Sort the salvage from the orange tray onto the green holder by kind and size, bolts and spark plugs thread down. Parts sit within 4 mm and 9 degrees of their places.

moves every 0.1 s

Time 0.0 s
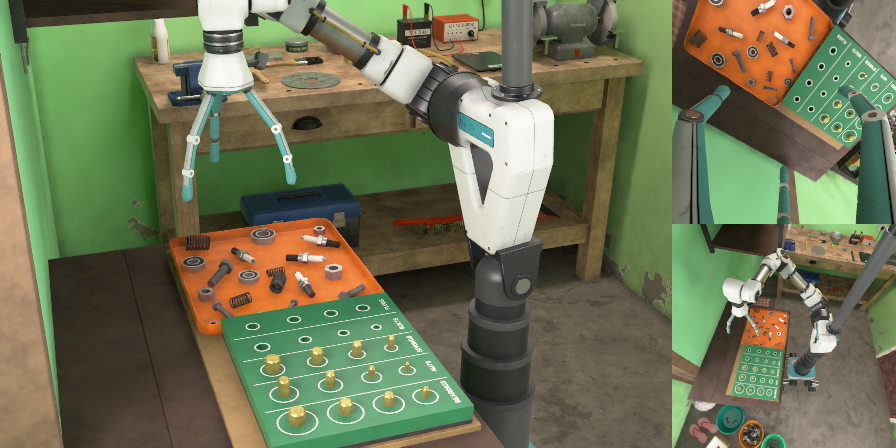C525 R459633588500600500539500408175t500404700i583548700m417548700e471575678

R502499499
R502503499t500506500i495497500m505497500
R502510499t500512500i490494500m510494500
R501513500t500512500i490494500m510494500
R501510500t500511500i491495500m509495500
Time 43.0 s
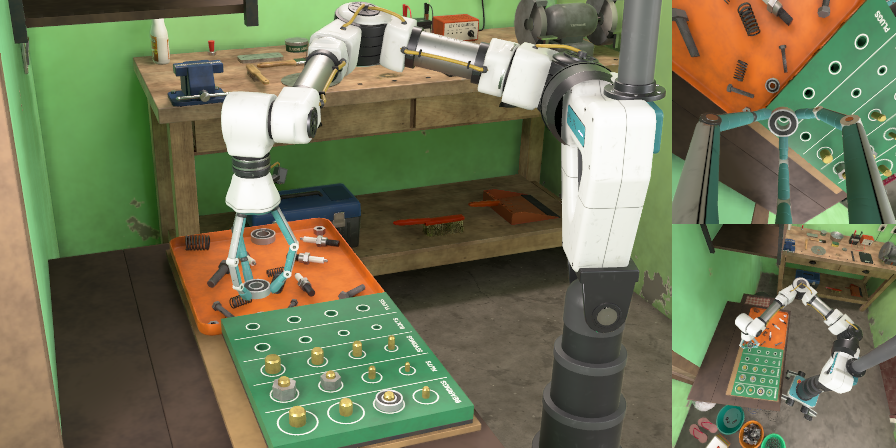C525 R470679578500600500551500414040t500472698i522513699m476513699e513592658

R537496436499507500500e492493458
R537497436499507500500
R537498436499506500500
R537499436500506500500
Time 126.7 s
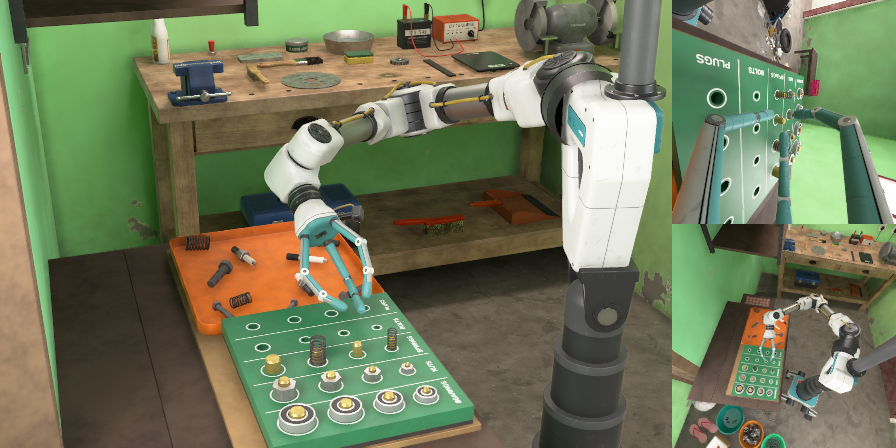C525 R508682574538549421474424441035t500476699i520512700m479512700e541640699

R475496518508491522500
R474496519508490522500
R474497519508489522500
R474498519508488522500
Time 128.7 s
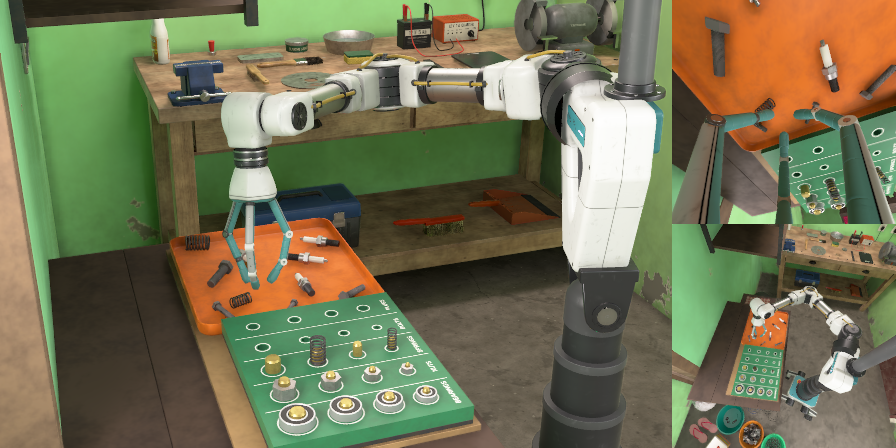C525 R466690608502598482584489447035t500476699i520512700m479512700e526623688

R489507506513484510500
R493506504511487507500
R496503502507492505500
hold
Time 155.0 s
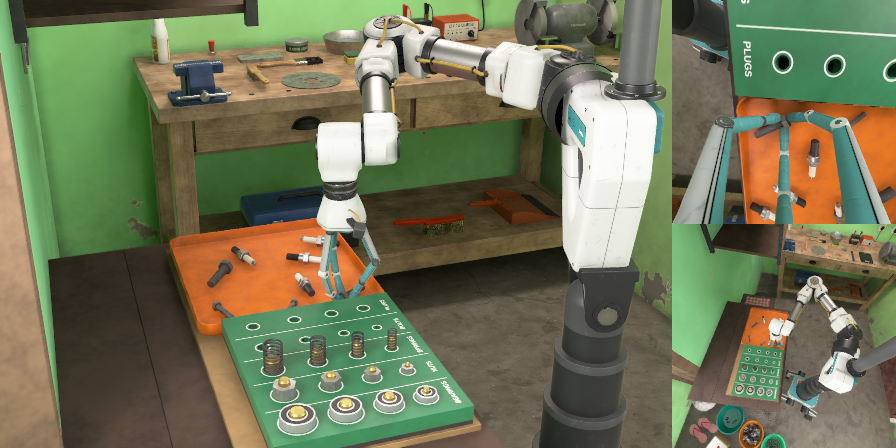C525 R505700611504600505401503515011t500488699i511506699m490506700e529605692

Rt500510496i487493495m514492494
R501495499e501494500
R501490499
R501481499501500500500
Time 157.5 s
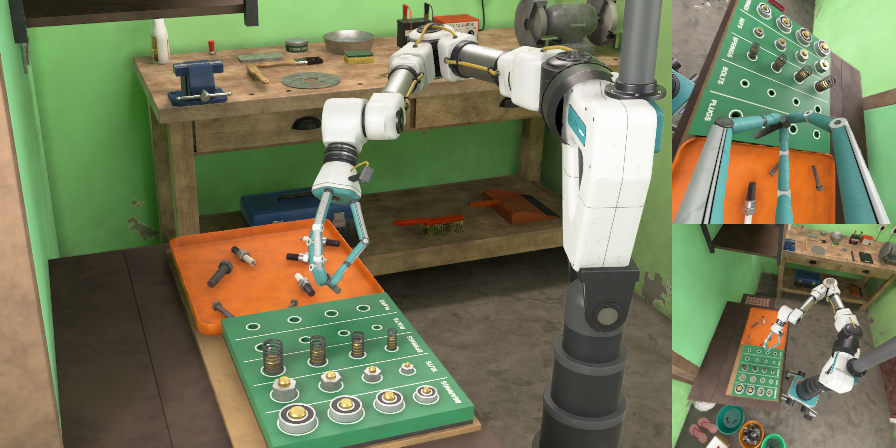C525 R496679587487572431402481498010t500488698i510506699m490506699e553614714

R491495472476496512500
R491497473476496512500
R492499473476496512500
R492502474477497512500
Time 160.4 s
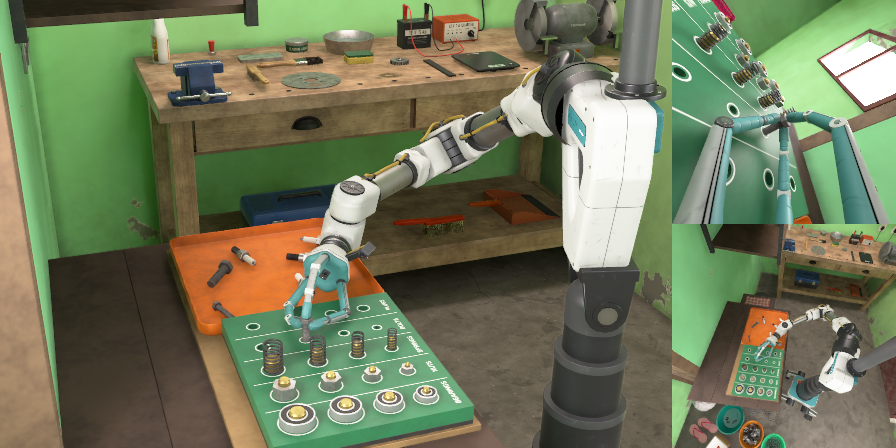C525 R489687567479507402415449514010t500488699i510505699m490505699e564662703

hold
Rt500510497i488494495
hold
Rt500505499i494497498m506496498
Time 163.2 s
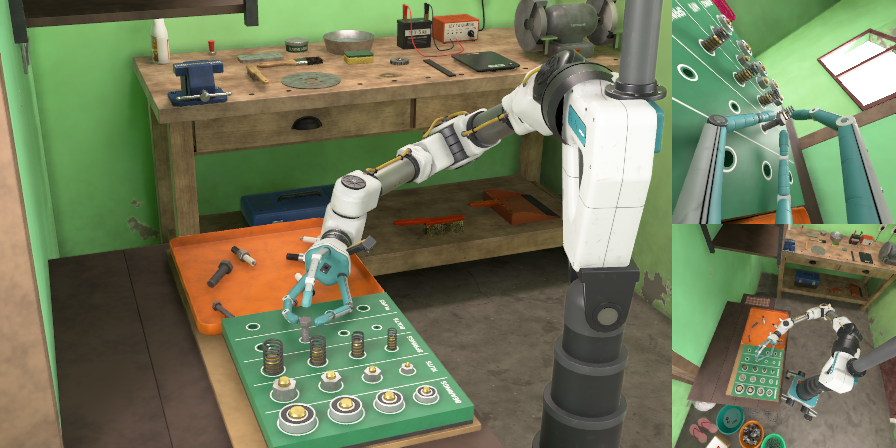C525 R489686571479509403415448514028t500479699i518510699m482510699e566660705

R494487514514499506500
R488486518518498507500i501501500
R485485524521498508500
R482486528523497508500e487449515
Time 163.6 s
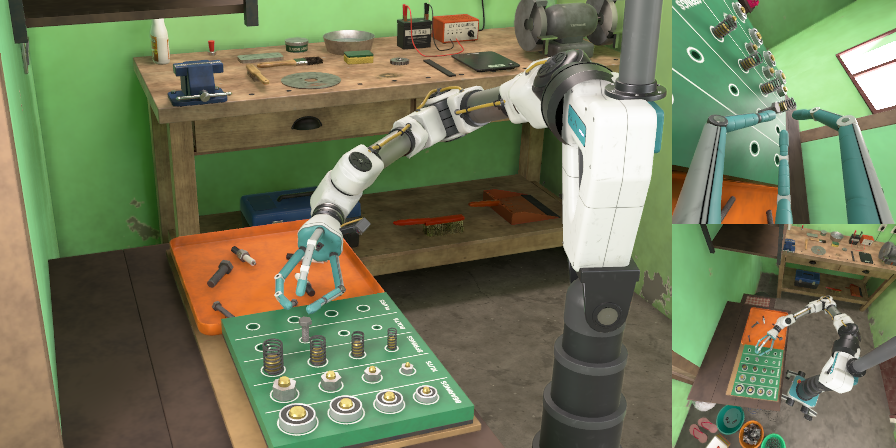C525 R485683577480526405420441501029t500479699i519510699m482510699e561647711

R480488532524496508500e489455511
R478489533524495508500e491462508
R477491535524495508500
R476493536523494508500
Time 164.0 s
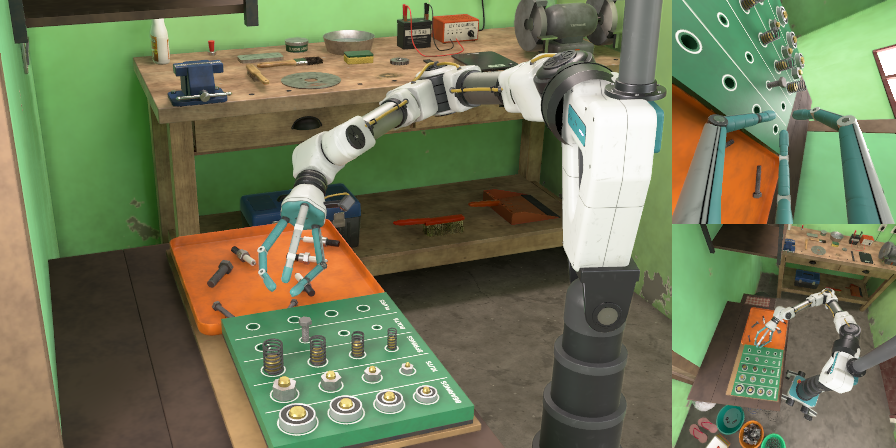C525 R478681589481548414426436481029t500479699i519511699m482510699e558634714

R475494537523494507500
R474495538523493506500
R474496538524492506500
R474498538524491505500
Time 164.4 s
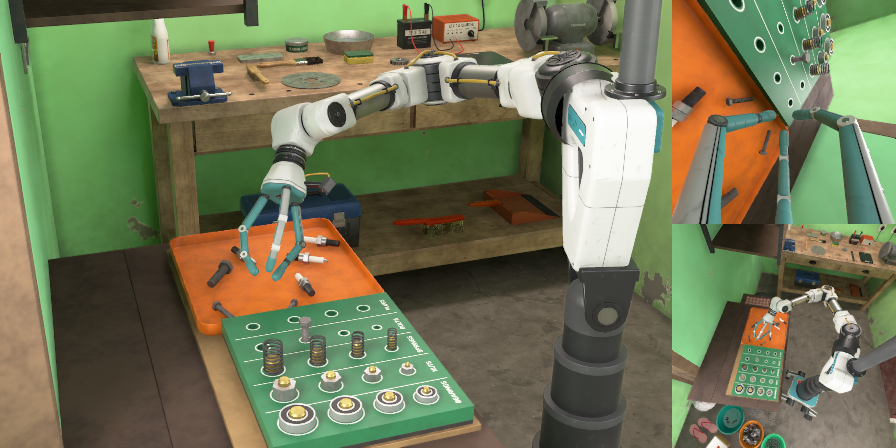C525 R470682602484567427433439459029t500479699i519511699m482510699e554628713

R474499537523490505500
R474500537523490504500e480484489
R474501537523490504500e477484486
R475502536523490504500e477484485
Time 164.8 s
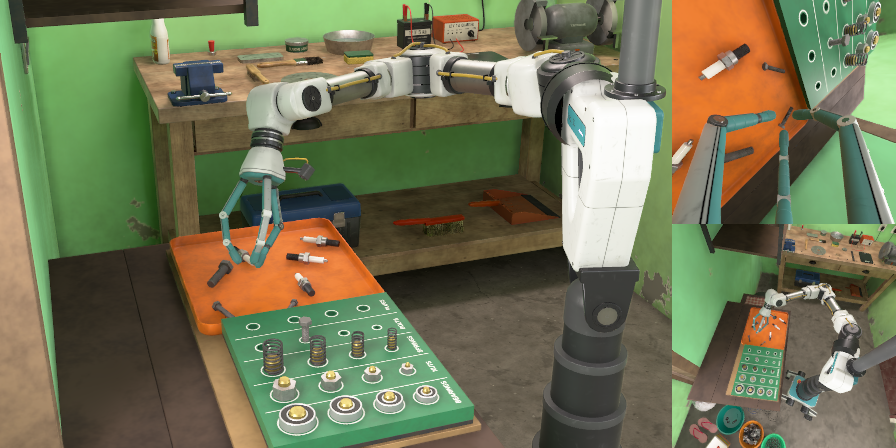C525 R462683615488582444441449438029t500479699i519511699m482510699e547623709

R476503535523489503500
R476504533523488502500
R478506531523488501500
R478507529522488501500
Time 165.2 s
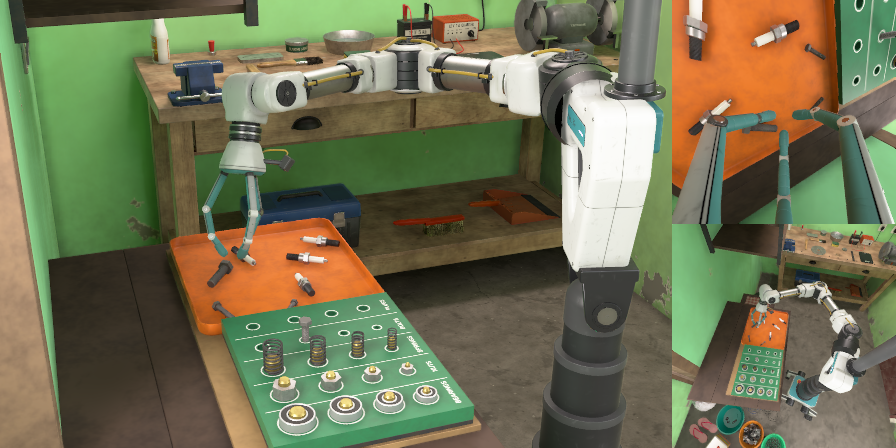C525 R454686628492593464452465420029t500479699i519511699m482510699e539619703

R480509527522488500500
R483509524521488499500
R486509518520489499500
R490508512516491499500
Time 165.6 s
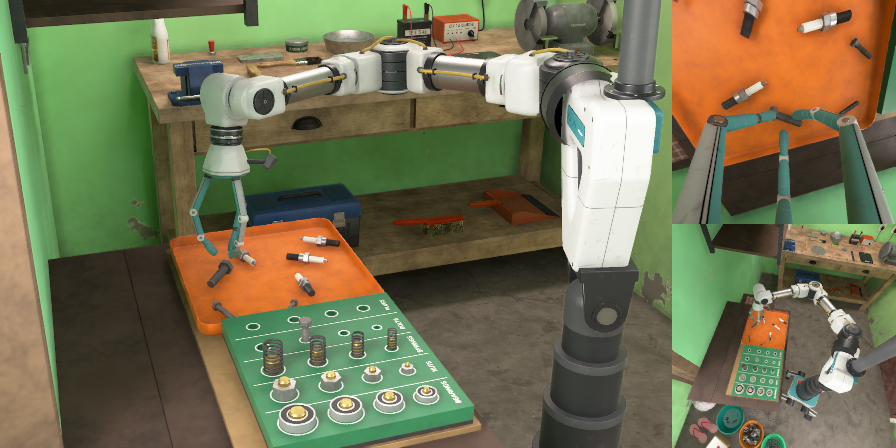C525 R448690637496599485463485408029t500479699i519511699m482510699e532617695

R495505507511494499500
hold
hold
hold
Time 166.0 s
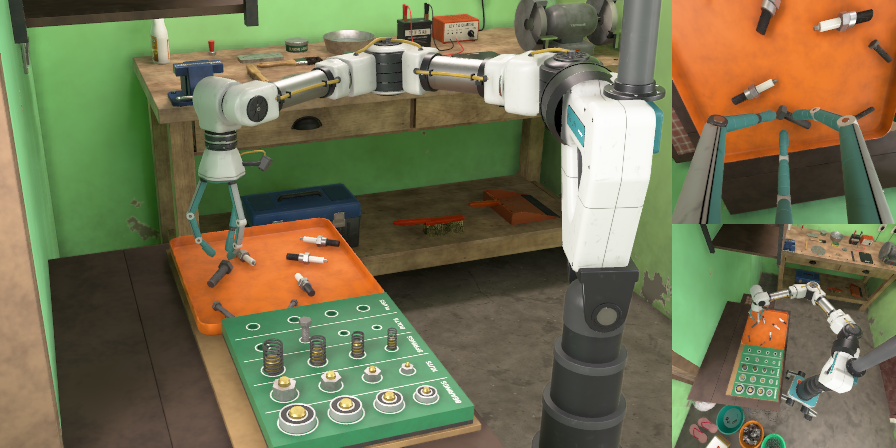C525 R447691639498600492466491406029t500479699i519511699m482510699e529616692

hold
hold
R501504498
R501509498
R501513498
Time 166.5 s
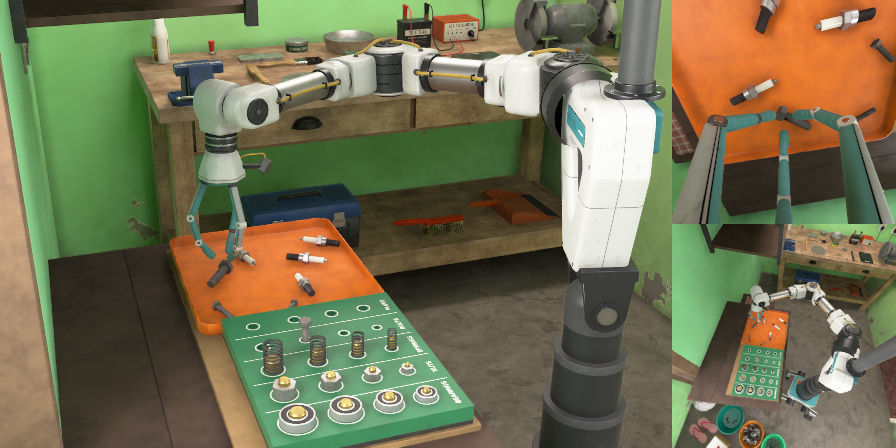C525 R447693639497600492466491406029t500479699i519511699m482510699e529617692

R501513498
R501513499
R501513499e500504499
R501512499
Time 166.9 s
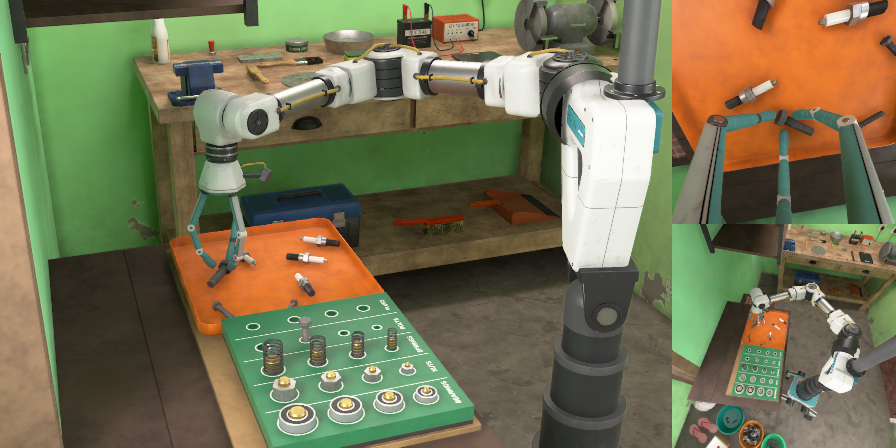C525 R447697639498600492466491406029t500479699i519511699m482510699e529619692

R501510499
R501506499
hold
hold
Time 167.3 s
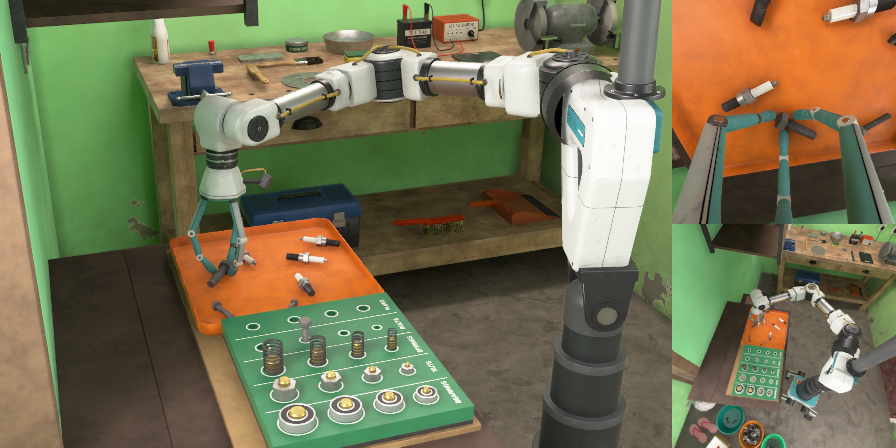C525 R447700639497600492466491406029t500479699i519511699m482510699e528619691

Rt500502500i498499500m502499500
Rt500505500i493496500m504498500
Ri492495500m504498500
Rt500505500i496498500m504498500
Rt500505500i500501500m504498500
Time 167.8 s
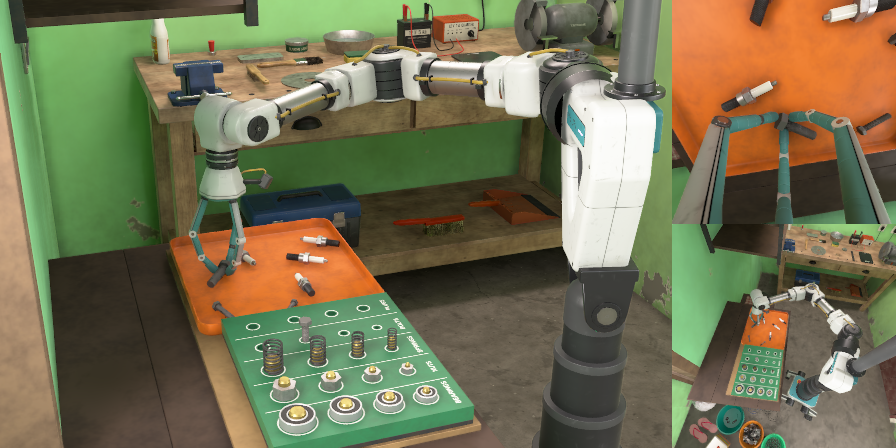C525 R447700639497600492466491406019t500484700i513507700m486508700e528619691

Rt500502499i497499499m503499499
Rt500504498i490494497m507496497
Rt500507497i485491494m512493495
R501497499i487492495
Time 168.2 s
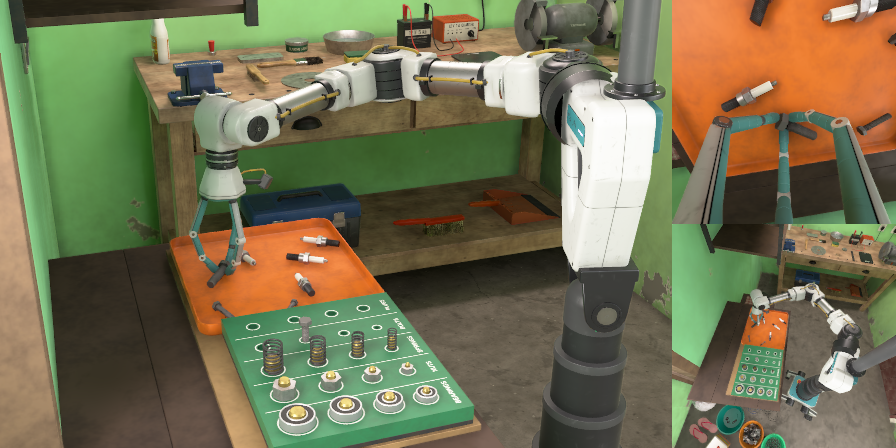C525 R447700639497600492466491406015t500486699i512506699m487507699e528619691

R501494499t500505499i491495497m509496497
R501488499m509497497
R501481499
R501476499t500505498i490495496
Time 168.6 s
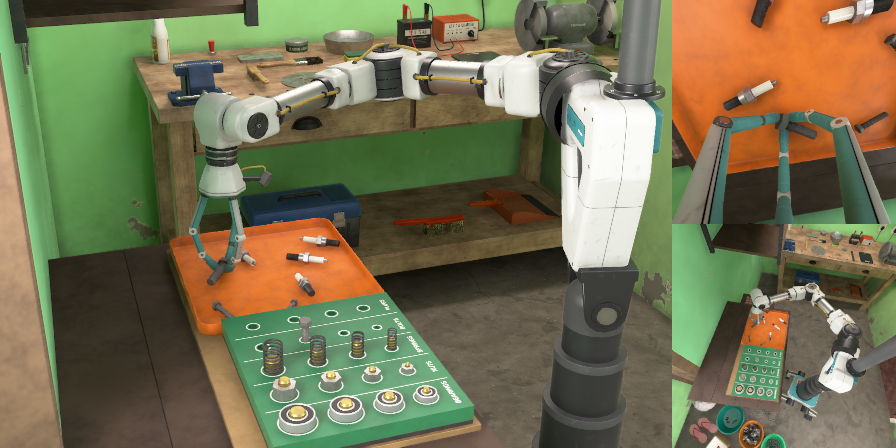C525 R447698639497600492466491406015t500486699i512506699m487507699e529618692

R501479499
Rt500506498i488494495m510495496
Rt500507498i487493495m512495496
Rt500508497i486493494m513494495
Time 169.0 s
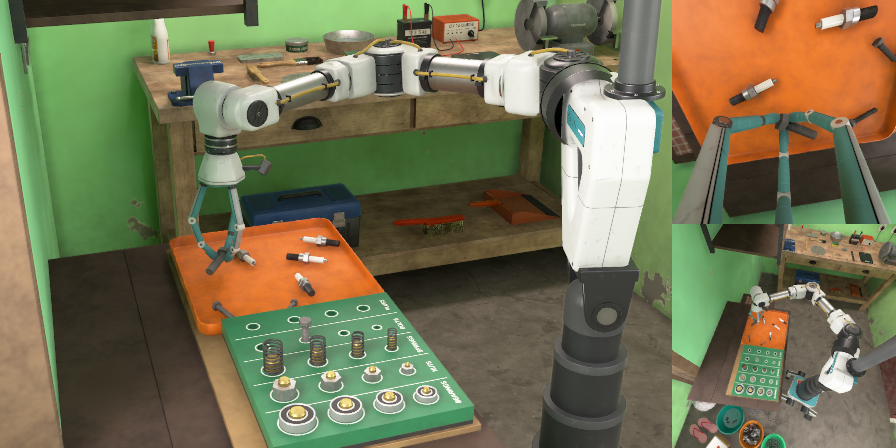C525 R447693639497600492466491406014t500486698i512506699m487507699e529617692

hold
hold
R502497497498504500500t500507498m514494495
R502495496496507498500
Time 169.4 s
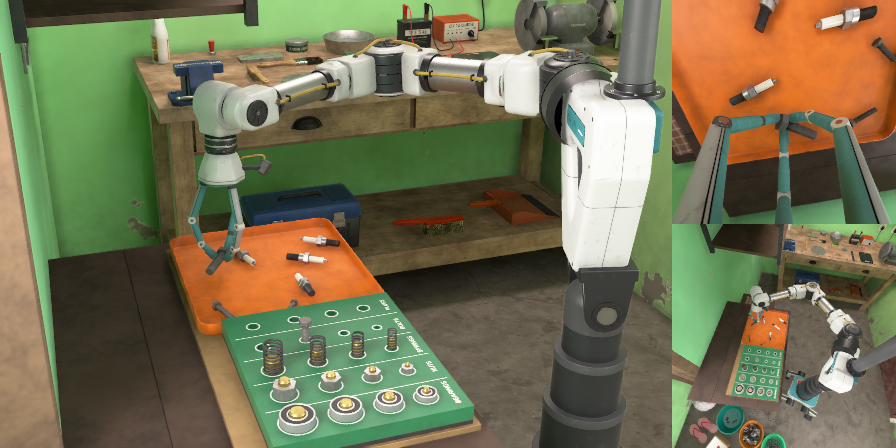C525 R447693639497600492466491406014t500487698i511506699m488507699e529617692

R503493493493513496500
R503491491491517495500
R504490487489521493500
R505489485489522492500
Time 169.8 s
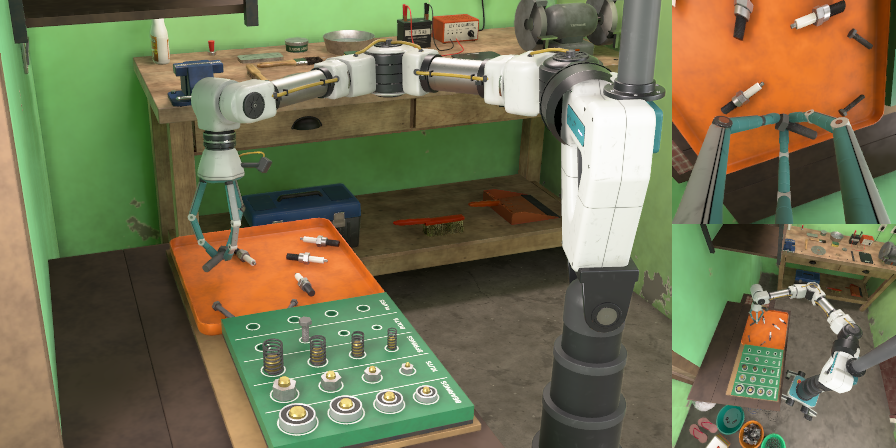C525 R448691636500599483450486415014t500487698i511506699m488507699e529617692

R506489483489522491500e500499500
R507489481489521491500
R507489480489521490500
R507489479490521490500
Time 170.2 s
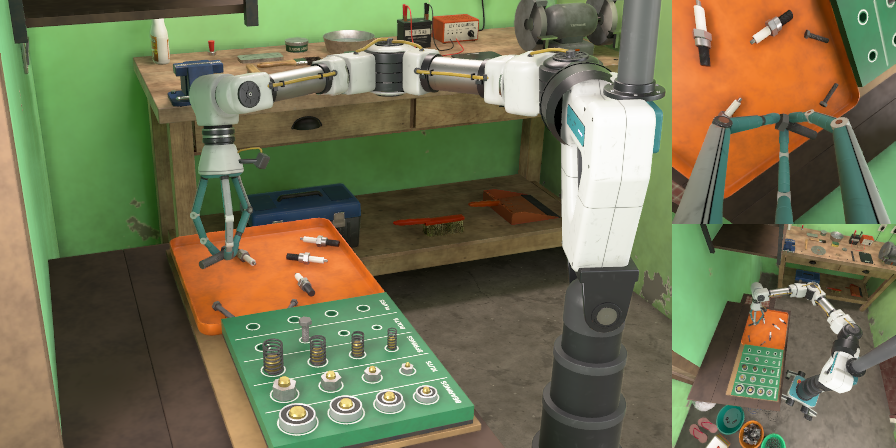C525 R450688629504596471430482431014t500487698i511506699m488507699e529617693

R508490478490521488500
R508490476490520488500
R508490475490520487500i486493494m515495494
R508490475491520487500
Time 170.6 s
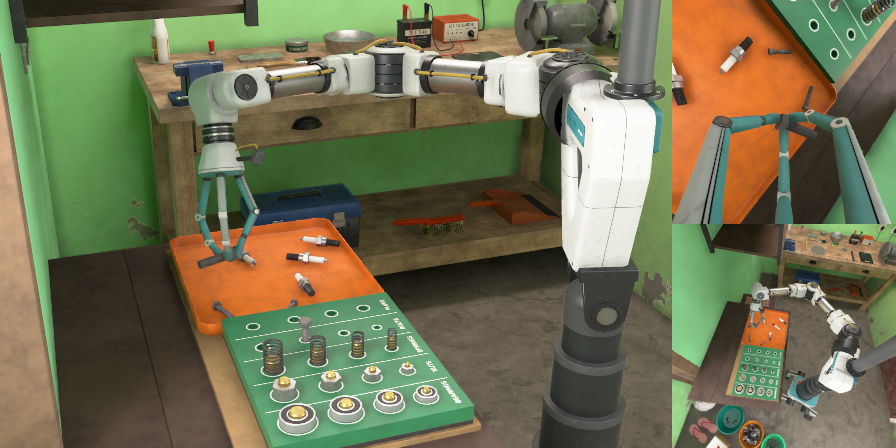C525 R452685621509591459414486451014t500487698i511506699m488507699e529618692

R509491474491520486500
R509491473491519485500
R509491472491518485500e498502497
R509491472491518484500
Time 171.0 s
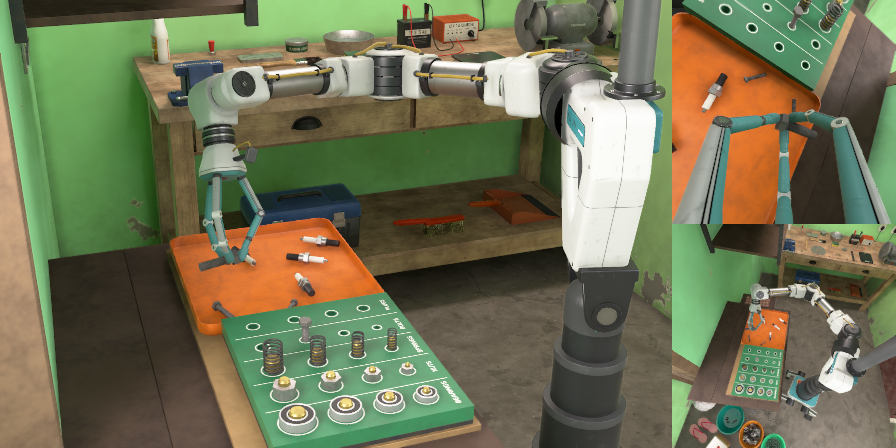C525 R455682613513584448404497472014t500487698i511506699m488507699e528619691

R510491472492518484500
R510492471492518483500
R510493471492517482500
R510493471492516482500
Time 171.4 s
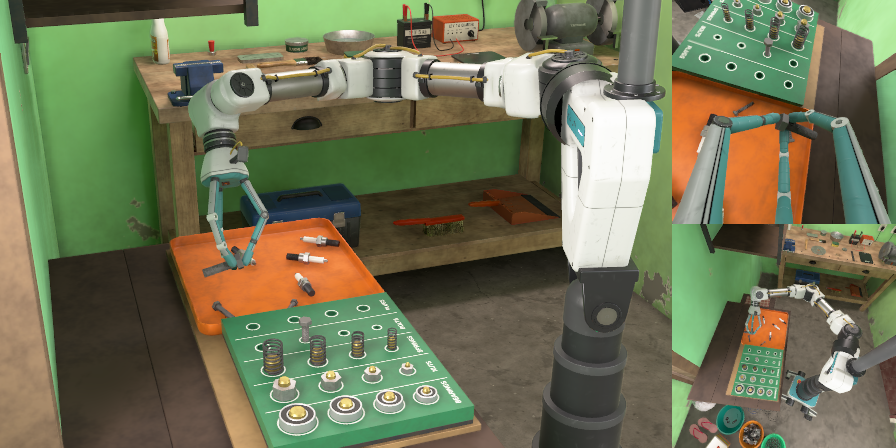C525 R458679603517577438401514491014t500487698i511506699m488507699e528620691

R509493471492516481500
R510493471493515481500
R509494470493515480500
R509495471494514480500
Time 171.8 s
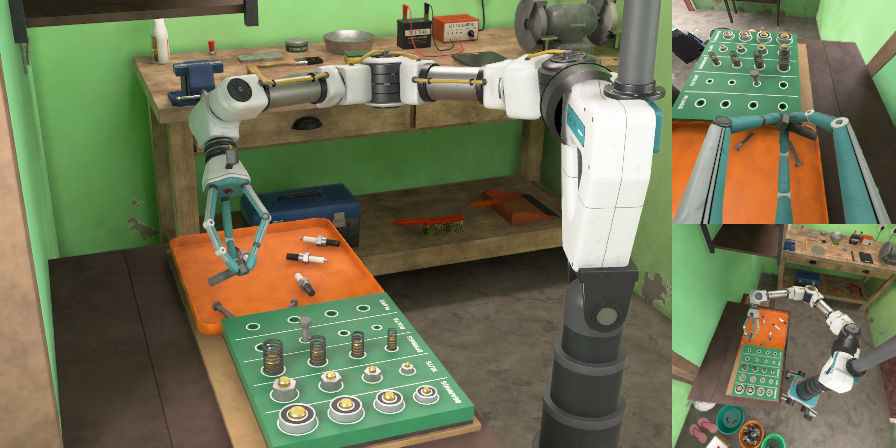C525 R461677593520567429406534505014t500487698i511507699m488507699e527622689

R509496471494514480500e497507494
R510496472494514479500e497506495
R510497472494513479500
R509497472494512478500
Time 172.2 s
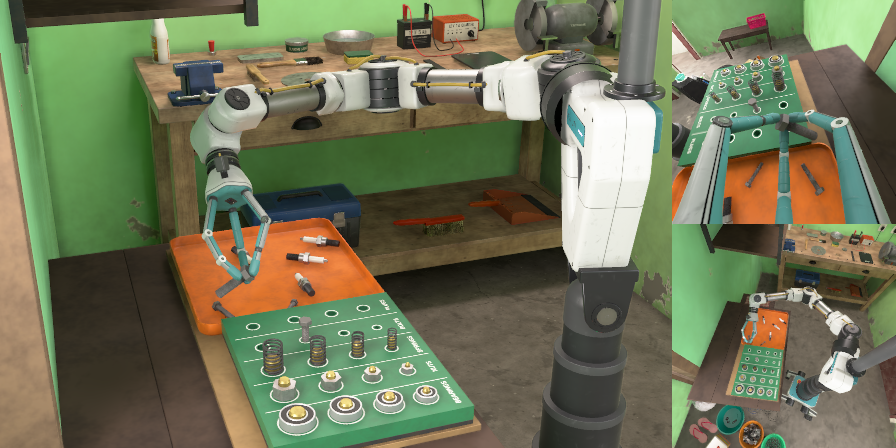C525 R464675584523557421418556516014t500487698i511507699m488507699e526624687

R509498473494511478500t500506499i485492494m515496495
R509498473494511477500
R509499475494510477500
R508500476494510477500
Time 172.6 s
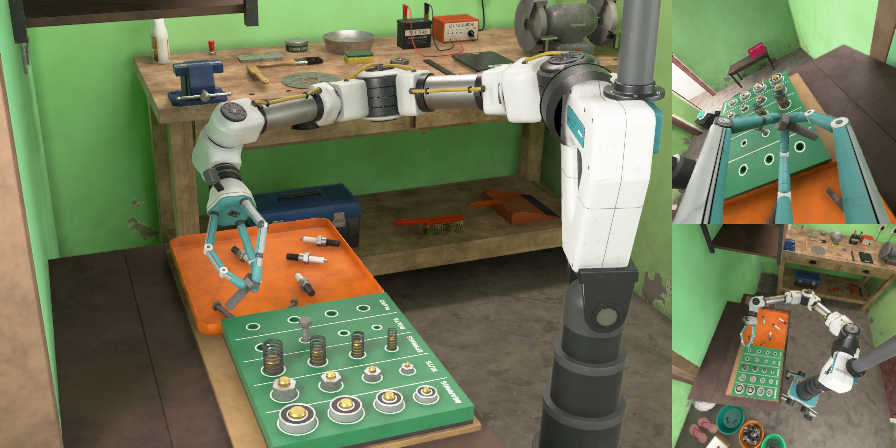C525 R467674575526545415437575521014t500487699i511507699m488508699e525628685

R507501476495509477500i486493495
R507502477495508477500e499522489
R507503479495507476500e500527487
R507504481495507476500i484493494e502532487
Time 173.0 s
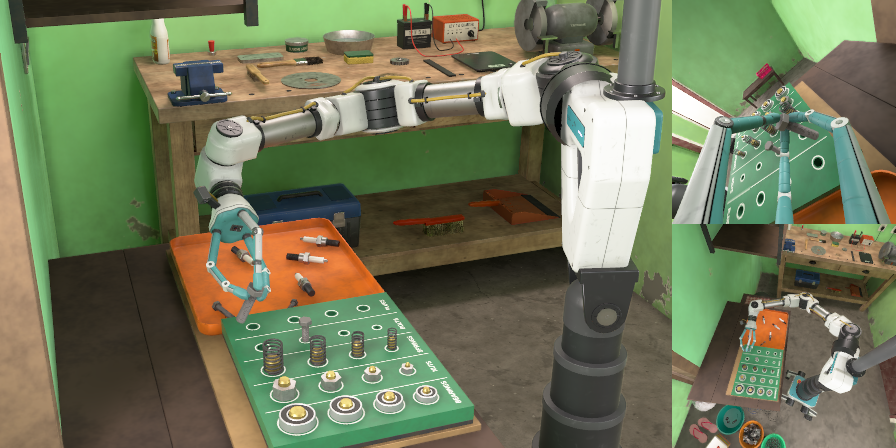C525 R469674568528533410461590521014t500487699i512507699m488508699e525634681

R507506482495506475500e503533486
R506507484496505476500e504534485
R505506487496504478500e504530485
R504505490497503482500e504525487
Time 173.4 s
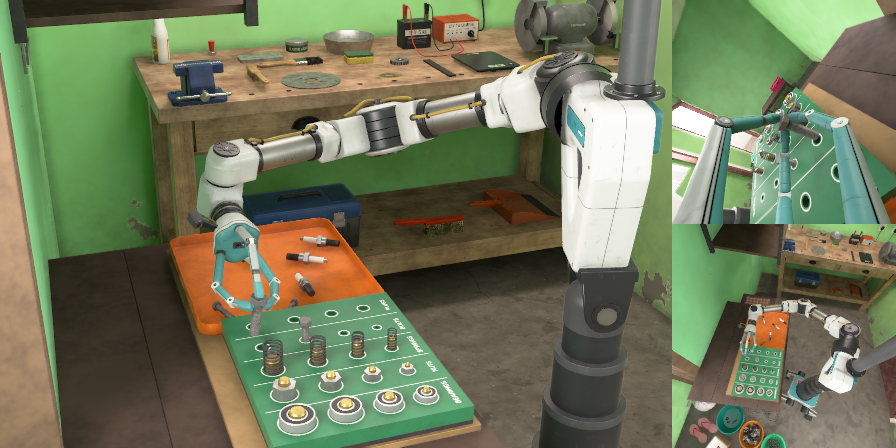C525 R470676562530521407488598518014t500487699i512507699m488508699e526644677

R503503494498502488500e502516491
hold
hold
hold
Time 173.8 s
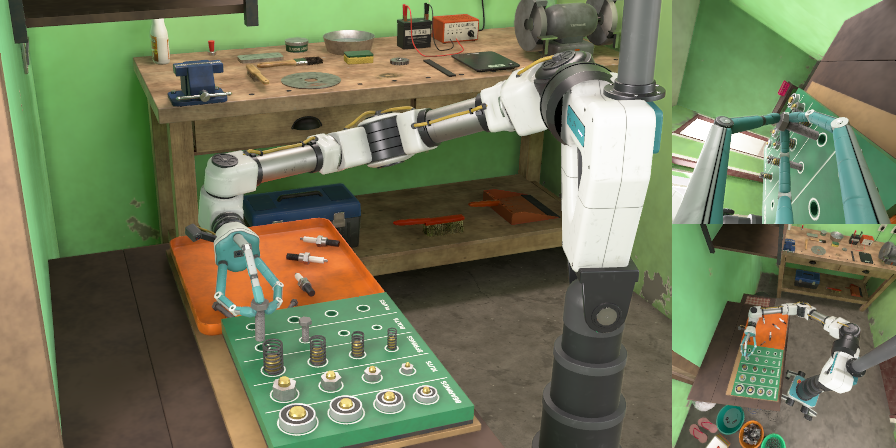C525 R471677561531516406498599516014t500487699i512507699m488508699e526648675

hold
R502504499498500499500
R503510500497500498500e504515493
R503512500e505518492
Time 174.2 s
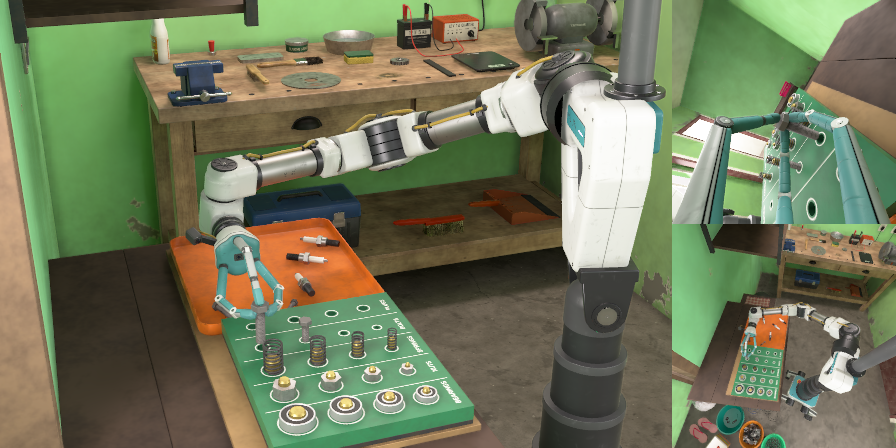C525 R471678561531514406500599514014t500487699i512507699m488508699e527650674

R503509499e505516493
R501507499500500499500
R501507499
hold
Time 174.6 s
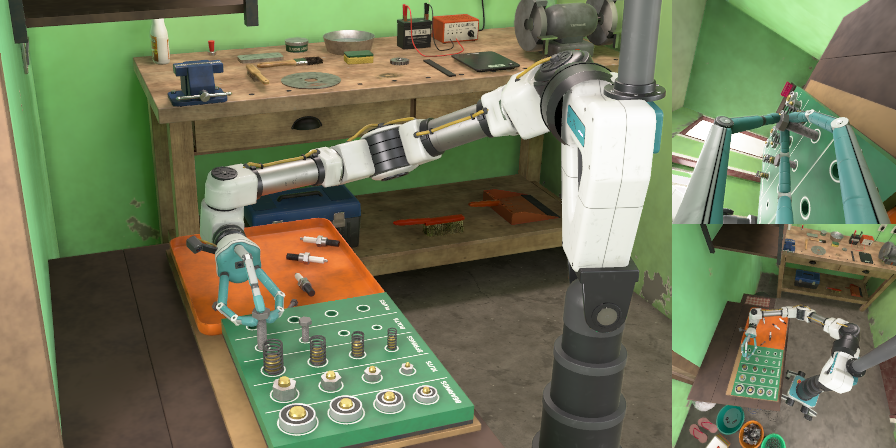C525 R471681561531513406501599514014t500488699i512507699m488508699e528654673

Rt501505498i484494494m514494495
R502500499
hold
hold
R501499499
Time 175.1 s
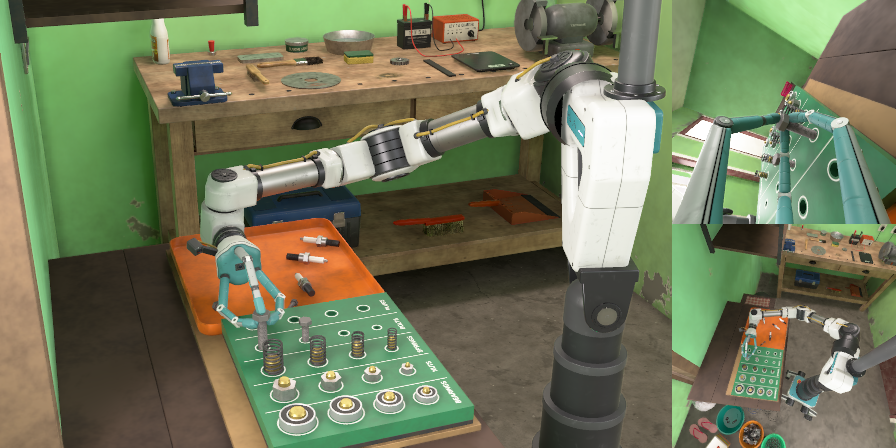C525 R471682561531513406501599514014t500488698i511507699m488508699e528654672

R501499499
R501502499
R501506499
R501510499
R501511499
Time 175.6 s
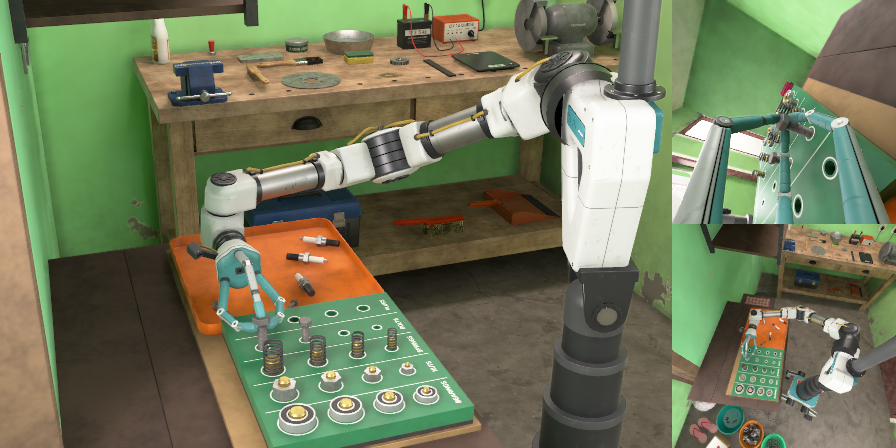C525 R471684561531513406501599514014t500488698i511507699m488508699e528655672

hold
hold
R501500499
hold
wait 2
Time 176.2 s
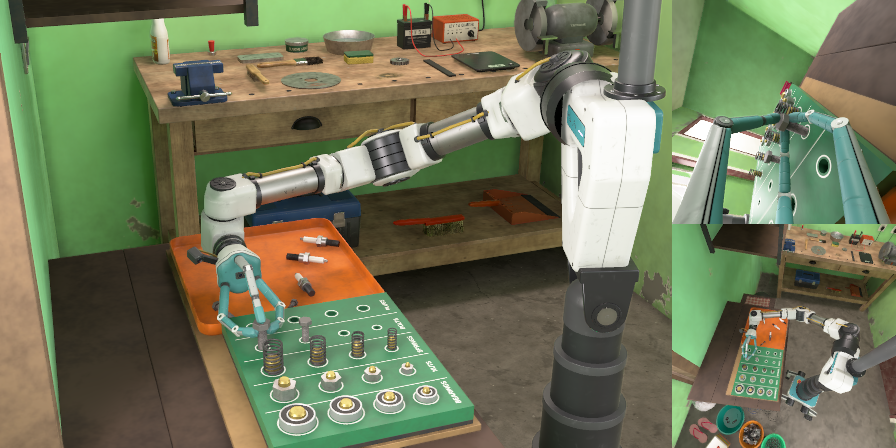C525 R471686561531513406501599514014t500488698i511507699m488508699e528656671

Rt500502499i492497497m507497498
Rt500501500i500500501m500500501
Rt500499500i501500500m499500500
Rt500498500i501500500m499501500
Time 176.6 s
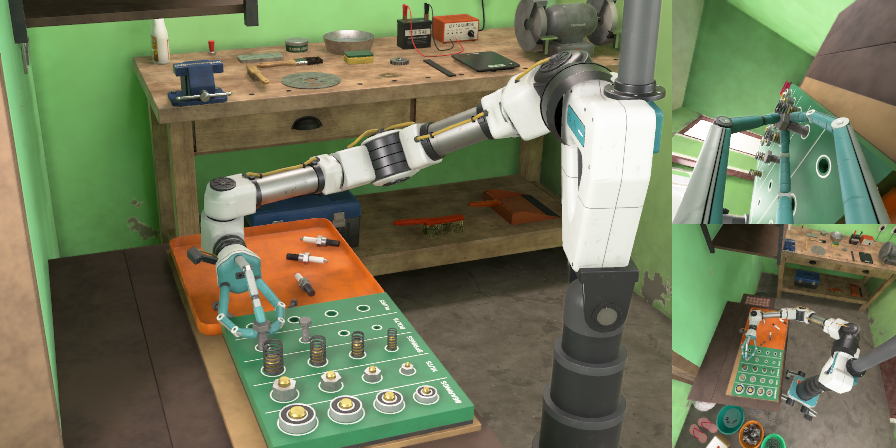C525 R471686561531513406501599514017t500487698i513508700m487510700e528656671

Rt500497500i501500499m499500499
Rt500497500i502501499m498501499
Rt500492501i509504500m492503500
Rt500492501i510505500m490503500
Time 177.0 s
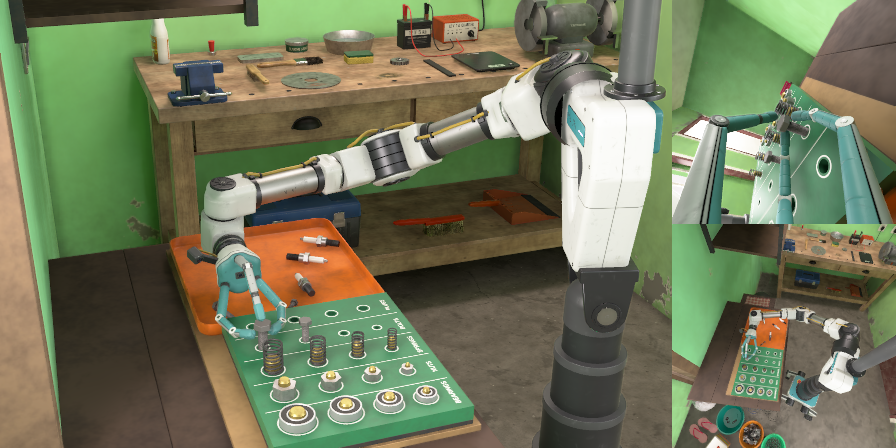C525 R471686561531513406501599514030t500480699i519511699m482512699e528656671

Ri506503500
Rt500497500m498500500
Ri499499500m501499500
hold
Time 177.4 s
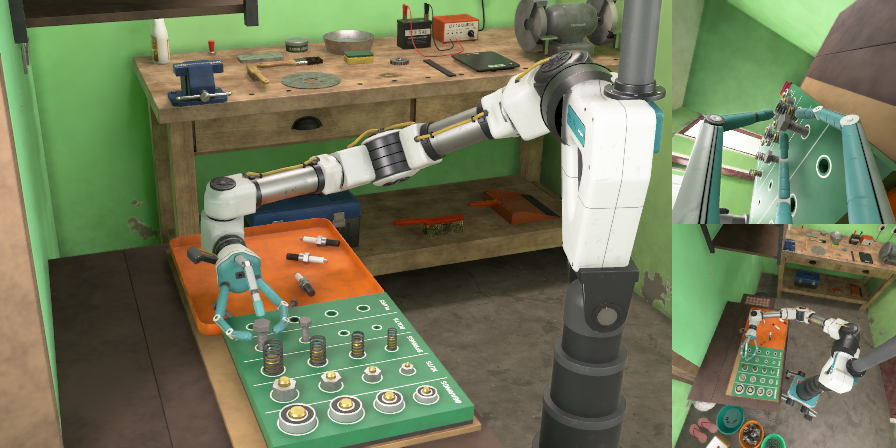C525 R471686561531513406501599514038t500475699i522513699m478513699e528656671

hold
hold
hold
R499496506
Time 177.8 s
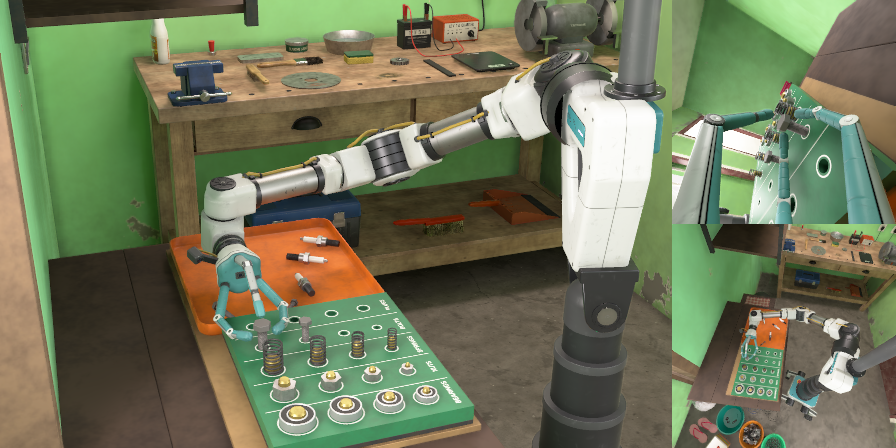C525 R471686561531513406501599514037t500475699i522513699m478513699e528656671

R497493512500500501500
R497491513501500504500
R499491509502499508500
R502491505503498515500
